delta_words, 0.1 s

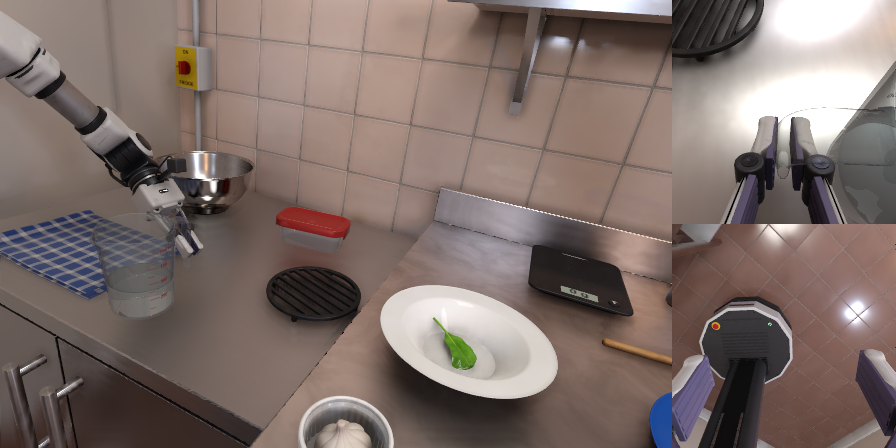R 86 136 -96, 0 100 0, 32 0 -95, 96. L -230 366 684, 65 64 -42, -53 -1 -85, 9. Camera 377, 4 39 92, 99 -11 0

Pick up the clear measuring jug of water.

R right 0 tipaway 0 L up 2 tipaway 1 close 8
